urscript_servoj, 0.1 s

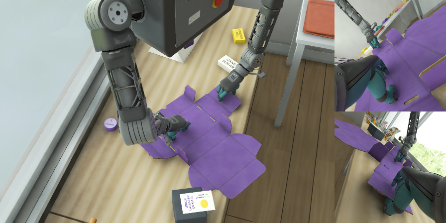R joints -25 49 -65 71 4 31 -16, -38 -252 4, 12 19 -97, 13 97 20, 21, tips 17 22 106, 17 72 107, 6 44 74, -10 40 66. L joints -36 18 -39 80 -120 26 68, -13 30 -1, 7 -10 -99, 12 99 -10, 20, tips 17 -23 105, 17 -72 107, 6 -44 74, -10 -40 66. Torso joints 649. Base. Camera -701 791 1455, 44 -44 -78, -73 -68 -2
servoj([-0.4434, 0.8602, -1.1370, 1.2441, 0.0617, 0.5461, -0.2870]) # right
rq_move(198) # right
set_thumb([0.017, 0.022, 0.106]) # right
set_index([0.017, 0.072, 0.107]) # right
set_middle([0.006, 0.044, 0.074]) # right
set_ring([-0.010, 0.040, 0.066]) # right
servoj([-0.6215, 0.3075, -0.6843, 1.3917, -2.0867, 0.4542, 1.1910]) # left
rq_move(201) # left
set_thumb([0.017, -0.023, 0.105]) # left
set_index([0.017, -0.072, 0.107]) # left
set_middle([0.006, -0.044, 0.074]) # left
set_ring([-0.010, -0.040, 0.066]) # left
set_torso([0.649])
set_base([0.000, 0.000, 0.0000])

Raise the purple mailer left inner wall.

servoj([-0.5032, 0.9347, -1.1021, 1.4249, 0.0855, 0.4581, -0.3125]) # right
set_index([0.016, 0.072, 0.108]) # right
servoj([-0.6037, 0.3084, -0.6980, 1.3624, -2.0208, 0.4459, 1.1379]) # left
rq_move(194) # left
set_thumb([0.018, -0.020, 0.109]) # left
set_index([0.016, -0.072, 0.107]) # left
set_base([0.000, 0.000, 0.0001])
